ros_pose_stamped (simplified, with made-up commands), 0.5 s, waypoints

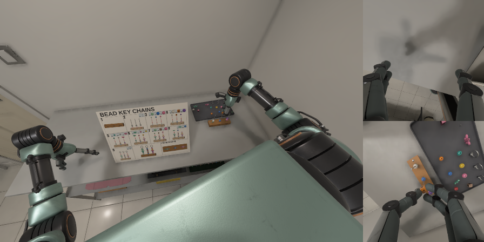R 426 -474 920, 0 0 -100, 73 -68 0, 3, tips 0 -11 146, 12 12 148, -12 6 146. L 522 340 876, 0 0 -100, 0 -100 0, 126, tips 0 75 145, 12 -74 147, -12 -74 147. Base. Camera 119 -33 1486, 52 -26 -81, -44 -90 0
right_pose: {position: {x: 0.4263, y: -0.4739, z: 0.9204}, orientation: {x: -0.917, y: -0.399, z: -0.001, w: 0.000}}
right_gripper: {position: 0.0027}
right_thumb: {thumb_x: 0.0000, thumb_y: -0.0107, thumb_z: 0.1460}
right_index: {index_x: 0.0115, index_y: 0.0118, index_z: 0.1475}
right_middle: {middle_x: -0.0115, middle_y: 0.0063, middle_z: 0.1457}
left_pose: {position: {x: 0.5222, y: 0.3396, z: 0.8758}, orientation: {x: -1.000, y: 0.000, z: 0.001, w: 0.001}}
left_gripper: {position: 0.1261}
left_thumb: {thumb_x: 0.0000, thumb_y: 0.0751, thumb_z: 0.1454}
left_index: {index_x: 0.0115, index_y: -0.0741, index_z: 0.1465}
left_middle: {middle_x: -0.0115, middle_y: -0.0741, middle_z: 0.1465}
base: {forward: 0.0000, left: 0.0000, turn_left: 0.000}

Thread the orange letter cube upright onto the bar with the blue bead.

right_pose: {position: {x: 0.4258, y: -0.4737, z: 0.8931}, orientation: {x: -0.917, y: -0.399, z: 0.000, w: 0.000}}
right_gripper: {position: 0.0000}
right_thumb: {thumb_x: 0.0000, thumb_y: -0.0072, thumb_z: 0.1447}
right_index: {index_x: 0.0115, index_y: 0.0054, index_z: 0.1454}
right_middle: {middle_x: -0.0115, middle_y: 0.0066, middle_z: 0.1464}
left_pose: {position: {x: 0.5219, y: 0.3395, z: 0.8762}, orientation: {x: -1.000, y: 0.000, z: 0.001, w: 0.000}}
base: {forward: 0.0000, left: 0.0001, turn_left: 0.000}
